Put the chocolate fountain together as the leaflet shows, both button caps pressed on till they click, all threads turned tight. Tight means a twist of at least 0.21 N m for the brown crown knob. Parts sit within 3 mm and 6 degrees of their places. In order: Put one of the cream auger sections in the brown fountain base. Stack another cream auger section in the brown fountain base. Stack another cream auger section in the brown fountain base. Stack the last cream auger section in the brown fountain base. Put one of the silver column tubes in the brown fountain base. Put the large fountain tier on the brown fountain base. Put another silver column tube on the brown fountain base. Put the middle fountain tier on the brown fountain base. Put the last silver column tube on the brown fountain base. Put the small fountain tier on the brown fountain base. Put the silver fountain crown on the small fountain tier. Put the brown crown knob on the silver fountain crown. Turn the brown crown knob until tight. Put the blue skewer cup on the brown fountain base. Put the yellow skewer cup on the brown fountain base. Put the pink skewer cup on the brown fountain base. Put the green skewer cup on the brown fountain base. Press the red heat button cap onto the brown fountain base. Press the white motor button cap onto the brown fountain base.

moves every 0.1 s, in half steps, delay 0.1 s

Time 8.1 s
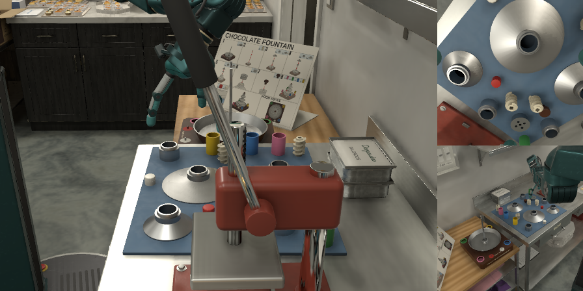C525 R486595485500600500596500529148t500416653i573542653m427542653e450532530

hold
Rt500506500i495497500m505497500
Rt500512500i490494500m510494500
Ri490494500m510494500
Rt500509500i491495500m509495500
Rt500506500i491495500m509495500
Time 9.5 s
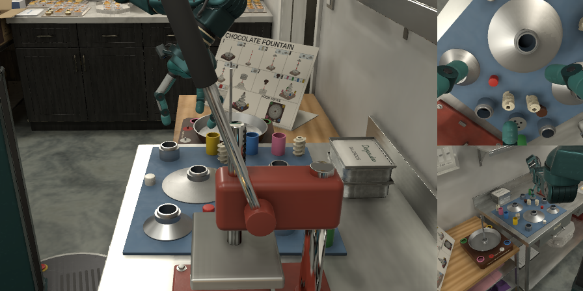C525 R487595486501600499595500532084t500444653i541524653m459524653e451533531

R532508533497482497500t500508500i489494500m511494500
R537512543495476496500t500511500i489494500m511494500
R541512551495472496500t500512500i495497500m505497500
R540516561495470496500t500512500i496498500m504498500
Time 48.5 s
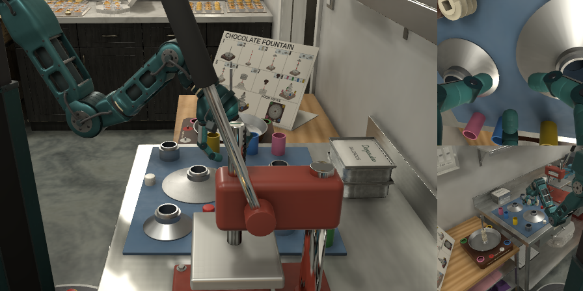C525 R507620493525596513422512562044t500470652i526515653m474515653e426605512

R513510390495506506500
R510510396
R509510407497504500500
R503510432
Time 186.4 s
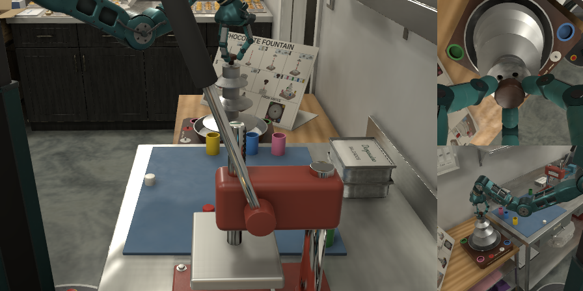C525 R509593600499600500401499514028t500476653i520512652m482510653e445566566

R500500500498614499500t500519492i481488489m518489489
R500500500498610499500t500519491i480488489m520488488
R500498500498594499500
R500498500500576500500m519489489
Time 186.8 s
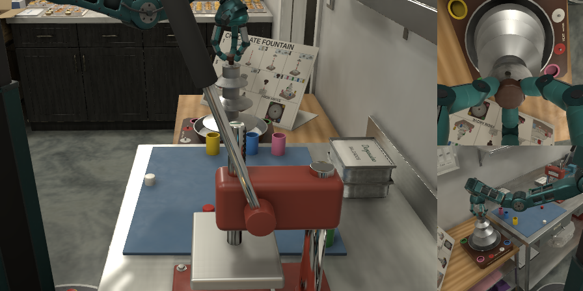C525 R509593600500600500433500574025t500479652i518510651m483510652e448556572

R500498500500566500500i481488490
R498498499500550500500i481488490m519488489
R498498499500526500500
Ri482488490m519488489
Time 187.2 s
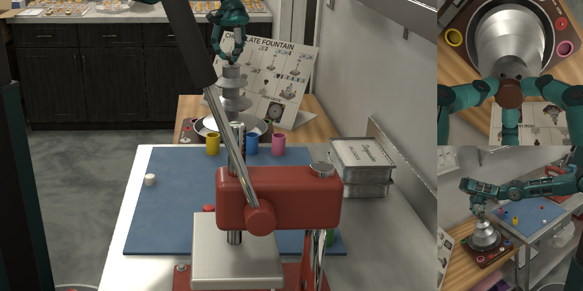C525 R509593600500600500468500595025t500479652i518510652m483510652e452540575

Ri482488489
Ri482488489
Ri482488489m519488488
Rt500514494i486491493m514491492
Rt500505498i495497498m505497498
R498498499500498500500t500499500i501500500m499500500
Rt500499500
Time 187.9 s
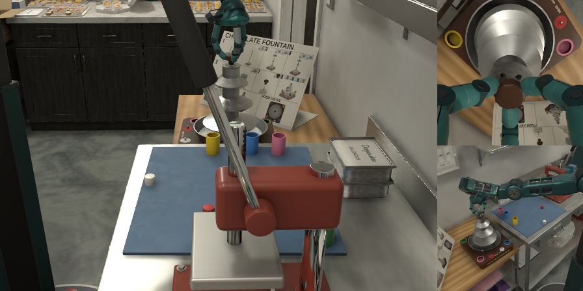C525 R509593600500600500469500595027t500477653i519511652m482510652e452539575

R498500499500494500500t500498500i501501500m499501500
R500500500500472500500t500498500i502501500m499501500
R500500500500446500500t500497500i502501500m498501500
R498500499500432500500t500498500
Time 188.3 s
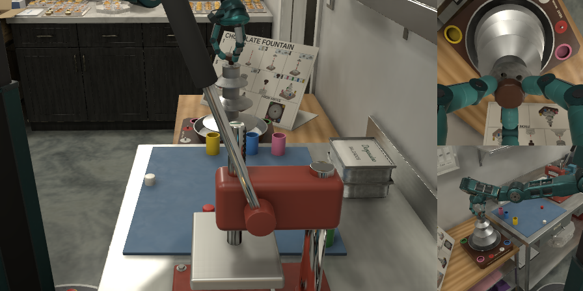C525 R509593600500600500456500590031t500475653i520512652m480511652e452543574

R498500499500420500500m498501500
R500500500500402500500i501501500m498501500
R500502500500390500500m498501500
R498500499500388500500i501501500
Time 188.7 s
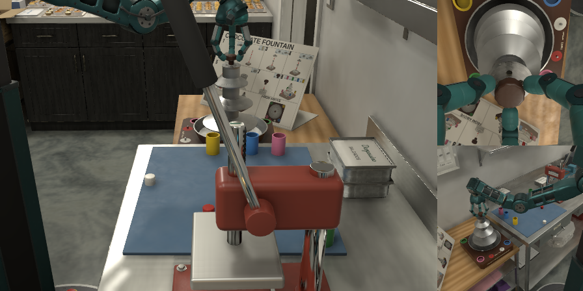C525 R509593600500600500412500547034t500474653i522513652m478513652e447559570

R500500497500388500500
R501500496502388501500
R501500498503420500500
R501500498501464498500
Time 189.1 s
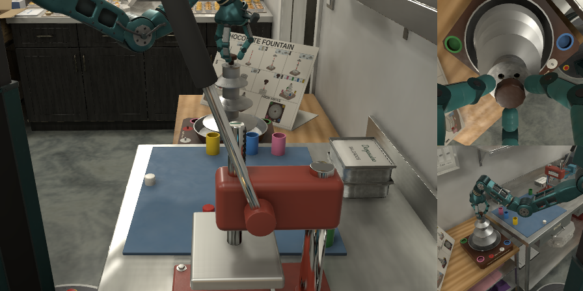C525 R509593600500600500406500466036t500474653i523513652m477513652e446569562

R500500500500492500500
hold
Rt500502500m501500500
Rt500505500i497498500m504498500
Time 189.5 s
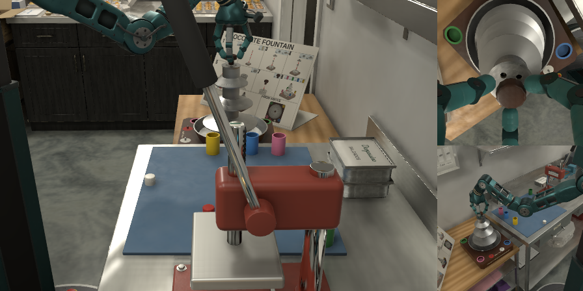C525 R509593600500600500407500463036t500474653i523513652m477513652e446570561

Rt500505500
R498500499500502500500t500505500i497498500m504498500
R500500500500504500500t500501500i496498500m504497500
R500500500500534500500i501500500m504497500
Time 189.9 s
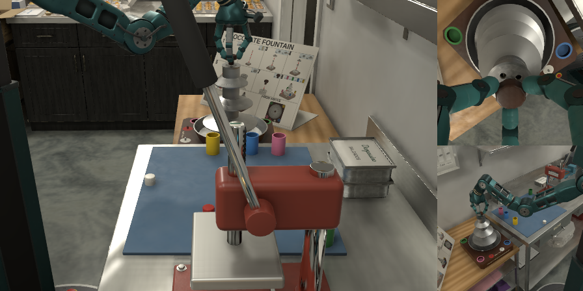C525 R509593600500600500407500464029t500478653i520512652m481511653e446570561

R498500499500576500500t500506498i495497498m505497498
R499502502500604500500t500513495i488493494m513493493
R500502500499614502500t500518492i481489490m519489489
R500500500499614502500t500520490i480488488m520488487
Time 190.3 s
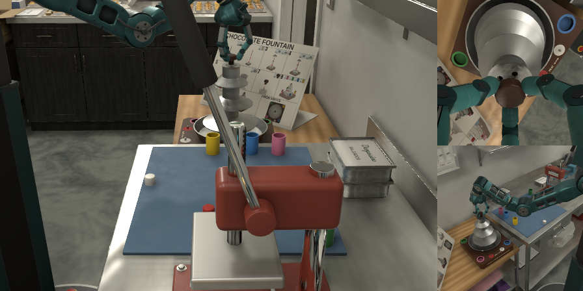C525 R509593600499600501404499528025t500479653i519511652m483510652e446564567

R498500499497612500500t500519491i480488489
R498500499498598499500
R497498500498580499500m519489488
R497498500500568500500t500517492i481489490m518489489
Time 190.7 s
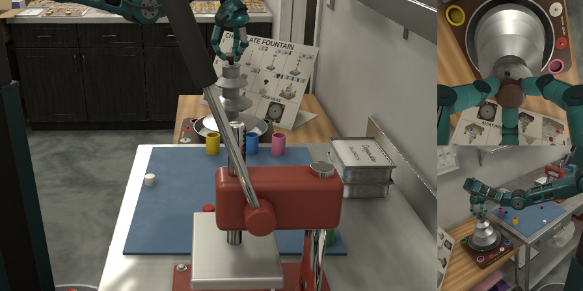C525 R509593600500600500440500580024t500479652i519511651m483510652e449553572

R497498500499556502500i482489490
R497498500500534500500t500518491i481488489m519488488
Ri481488489
Ri481488489
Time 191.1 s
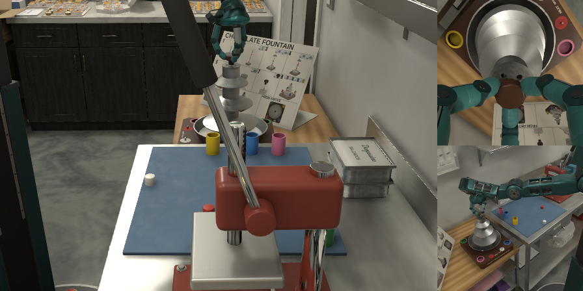C525 R509593600500600499470501595024t500479652i518511651m483510652e452539575

Ri481488489
R497498500502498501500t500512495i487492494m513492493
Rt500503499i497498499m503498499
Rt500499500i501500500m499500500
R497500500502496501500t500499500i501501500m499501500
R499500502502488501500t500498500i502501500m499501500
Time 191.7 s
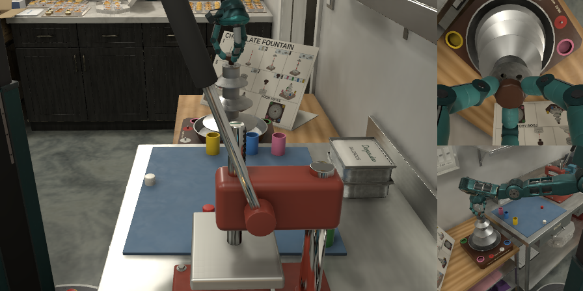C525 R509593600500600500469500595029t500477653i520511652m481511653e452539575

R499500502500464500500t500498500i502501500m499501500
R499500502500442500500t500497499i503501500m498501499
R500502500500430500500i501500499
R500500500500416500500
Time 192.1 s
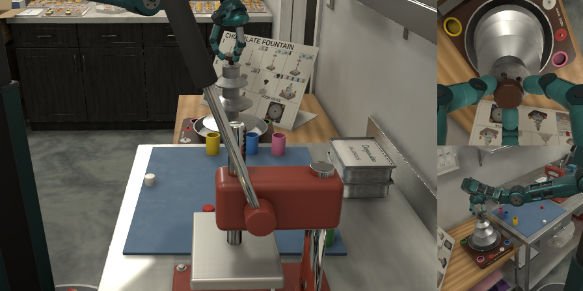C525 R509593600499600500438500579033t500474652i522513652m479512652e449552573

R500500500500400500500t500499500i500500501m498501500
R500500497503390500500i501501501
R500500497503386500500m499501501
R500500497500386500500
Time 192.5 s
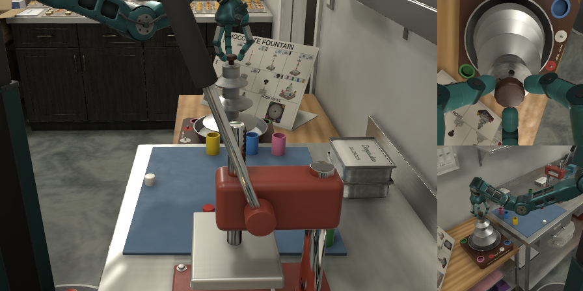C525 R509593600499600500403499524035t500473652i522513652m478513652e446563568

R501500498500392500500
R501500498501430498500
R501500498501470498500
hold
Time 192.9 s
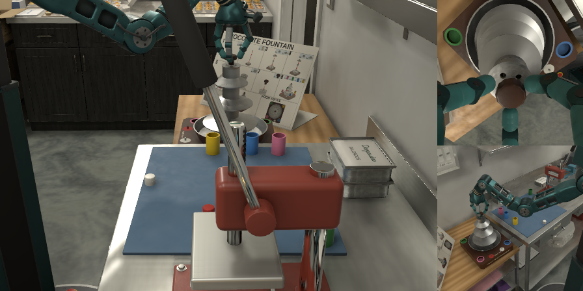C525 R509593600500600500407500462036t500473652i522513652m477513653e446570561

hold
Rt500502500i499499500m502499500
R500500500502504501500t500504500i496498500m505497500
Rt500504500
R498500499500510500500t500504500i496498500m505497500
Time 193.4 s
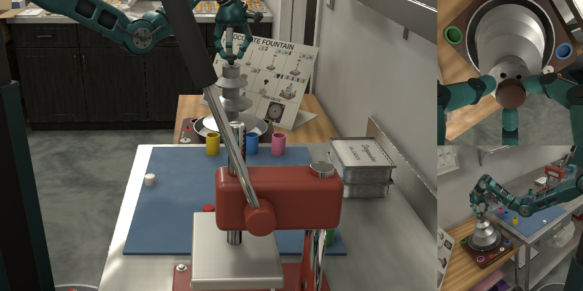C525 R509593600500600500407500463033t500475652i522512652m479512653e446570561

R498500499499546502500t500504500i501500500m505497500
R499500502499586502500t500501500i499499500m502499499
R500500500498608499500t500507497i491495496m509495495
R500500500498614499500t500513494i482490491m516491491
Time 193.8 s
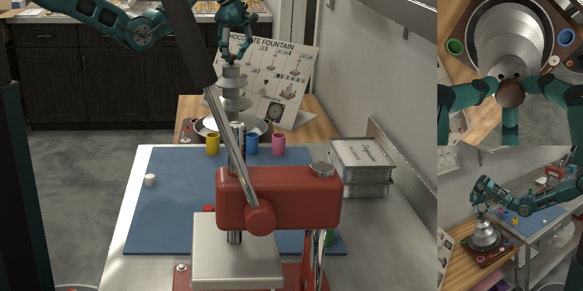C525 R509593600499600501400499494028t500477653i521512653m482510653e446568564

R500500500498614499500t500518491i478487487m521488487
R500500500497610500500
R498498499498592499500m520489488
R498498499500576500500m519489489
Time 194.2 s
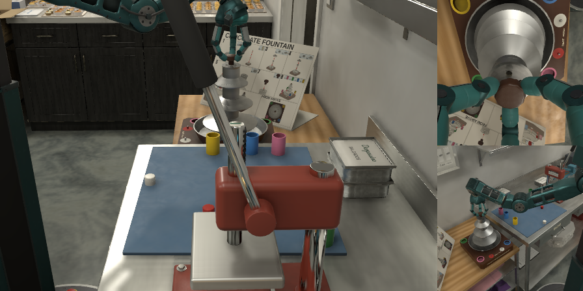C525 R509593600500600500427500568025t500478652i519511652m484510652e448556572

R498498499500566500500
R498498499500550500500
R498498499500526500500
hold
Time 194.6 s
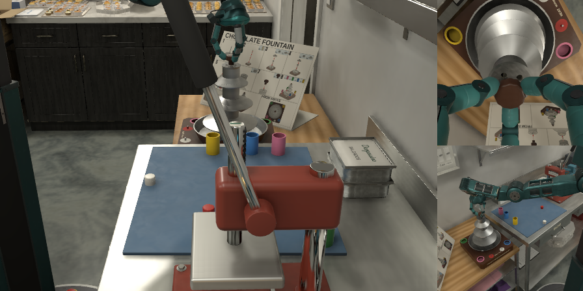C525 R509593600500600500468500595025t500479652i519511652m483510652e452538575

hold
hold
Rt500509496i489493495m510494495
R497498500500498500500t500499500i499500500m501500500
Ri501500500m499500500
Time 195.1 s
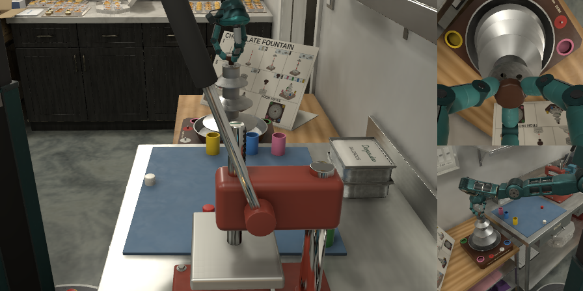C525 R509593600500600500469500595025t500478652i519511652m483510652e453538575

R497500500500492500500t500499500i501501500m499501500
R498500499500470500500t500499500i502501500m499501500
R498500499500446500500t500498500i502501500m498501500
R498500499500434500500m499501499
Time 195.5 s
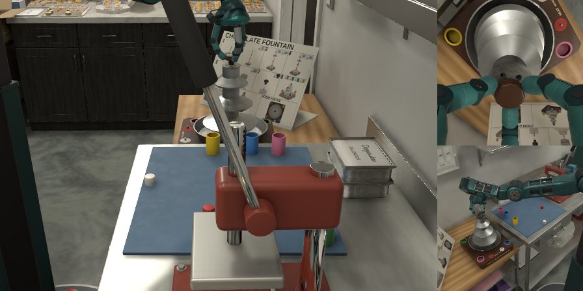C525 R509593600500600500456500590030t500476652i521512652m481511653e450547574

R500500500500420500500
R500502500500402500500m498501500
R498502499500390500500m497502501
R500500497500388500500t500499500i501501500
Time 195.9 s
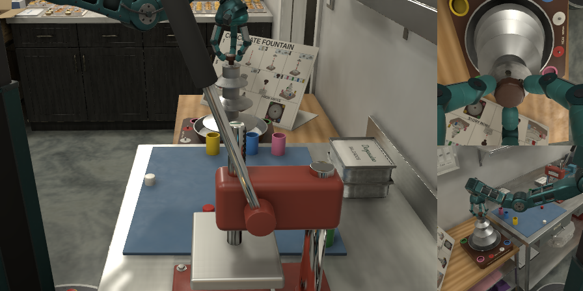C525 R509593600500600500412500547033t500474652i522513652m479512652e446563569

R500498497500388500500
R500500497502390501500
R501500498503420500500
R501500498501462498500
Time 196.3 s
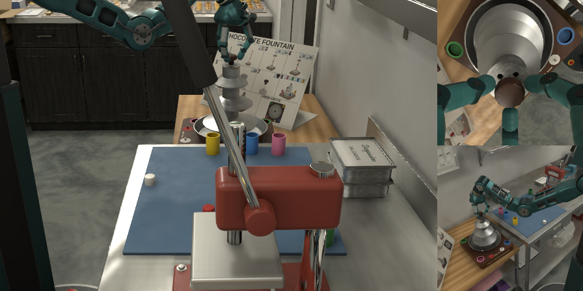C525 R508593600500600500404499471036t500473652i523513652m477513653e446570562

hold
hold
Rt500501500i499500500m501499500
R500500500502504501500t500505500i496498500m505497500
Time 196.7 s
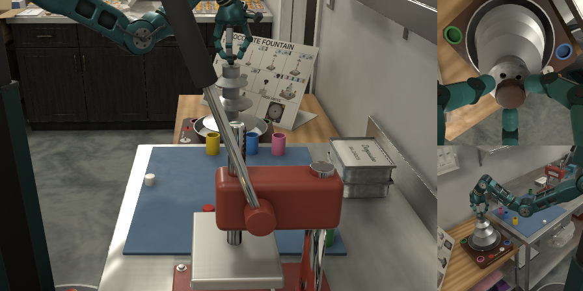C525 R509593600500600500407500462036t500473652i523513652m477513653e446570561

R501500498
R501500498500510500500t500505500i496498500m505497500
R500500500499546502500t500501500i499500500m505497500
R499500502499586502500t500504498i495497498m506497497
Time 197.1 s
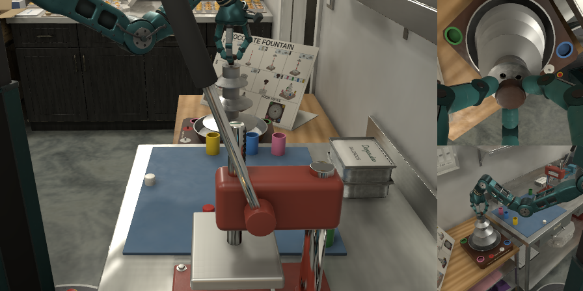C525 R509593600500600500406500466029t500477653i520512653m481511653e446570561

R500500500498608499500t500511496i487493494m513492493
R500500500498614499500t500517492i480488489m520489488
R500500500498614499500t500518491i479488488m521488487
R500498500498610499500
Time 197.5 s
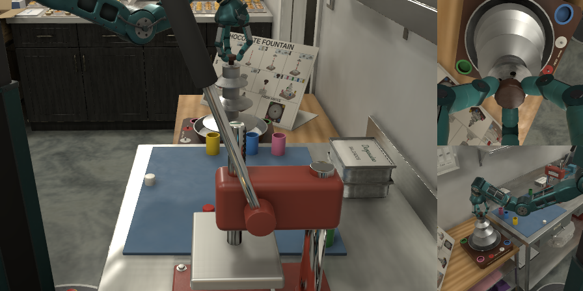C525 R509593600499600500406499534025t500478652i519511652m483510652e446563568

R498498499498594499500m520488488
R498498499500576500500
R500498500500566500500t500515493i483490491m517490490
R498498499500550500500t500513495i486491493m515491492
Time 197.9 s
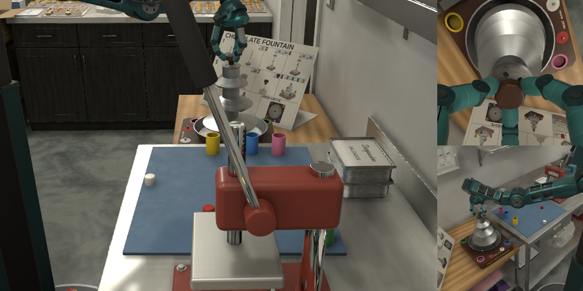C525 R509593600500600500449500586025t500478652i518511652m483510652e450549573

R498498499500524500500t500512495i487491493m513492493
Rt500513494i486491492m515491492
Rt500515493i484490491m517490490
R498498499500500500500t500513494i487491493m513491492
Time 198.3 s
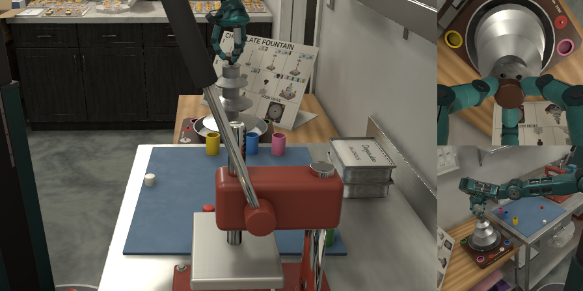C525 R509593600500600500469500595025t500478652i518511652m483510652e452539575

Ri487491493m513491492
Ri486491492m515491492
Rt500515493i484489491m517489490
Rt500508497i492494496m509494496
Rt500499500i500500501m500500501
R498498499500498500500i501500500m499501500
